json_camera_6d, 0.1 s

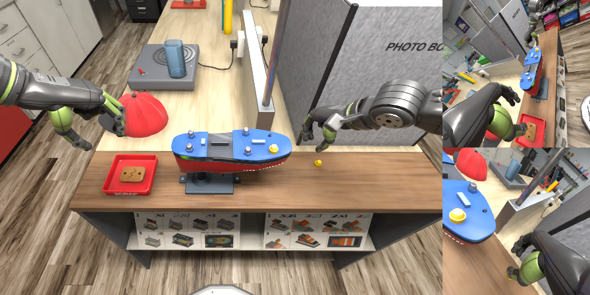R 244 -15 573, 0 66 76, -35 -71 61, 28, tips 15 25 124, 24 69 125, 6 68 126, -10 40 66, -21 40 59. L -223 -21 406, 3 63 77, -76 51 -39, 44, tips 15 -18 124, 24 -76 126, 6 -77 125, -10 -40 66, -22 -39 59. Base. Head 0 50. Camera 1387, 0 -64 -77
{"right": {"position": [0.244, -0.015, 0.573], "rotation": [-0.938, 0.261, -0.227, -0.346, -0.709, 0.615], "gripper": 0.028, "thumb": [0.015, 0.025, 0.124], "index": [0.024, 0.069, 0.125], "middle": [0.006, 0.068, 0.126], "ring": [-0.010, 0.040, 0.066], "little": [-0.021, 0.040, 0.059]}, "left": {"position": [-0.223, -0.021, 0.406], "rotation": [0.644, 0.580, -0.499, -0.764, 0.514, -0.390], "gripper": 0.044, "thumb": [0.015, -0.018, 0.124], "index": [0.024, -0.076, 0.126], "middle": [0.006, -0.077, 0.125], "ring": [-0.010, -0.040, 0.066], "little": [-0.022, -0.039, 0.059]}, "base": [0.000, 0.000, 0.000], "head": [-0.001, 0.872]}

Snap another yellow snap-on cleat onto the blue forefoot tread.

{"right": {"position": [0.279, 0.004, 0.621], "rotation": [-0.939, 0.263, -0.223, -0.345, -0.712, 0.612], "gripper": 0.028, "thumb": [0.015, 0.025, 0.124], "index": [0.024, 0.068, 0.125], "middle": [0.006, 0.068, 0.126], "ring": [-0.010, 0.040, 0.065], "little": [-0.021, 0.040, 0.059]}, "left": {"position": [-0.223, -0.021, 0.405], "rotation": [0.644, 0.581, -0.498, -0.765, 0.513, -0.390], "gripper": 0.044, "thumb": [0.015, -0.017, 0.124], "index": [0.024, -0.076, 0.126], "middle": [0.006, -0.077, 0.125], "ring": [-0.010, -0.040, 0.065], "little": [-0.021, -0.039, 0.060]}, "base": [0.000, 0.000, 0.000], "head": [0.000, 0.872]}
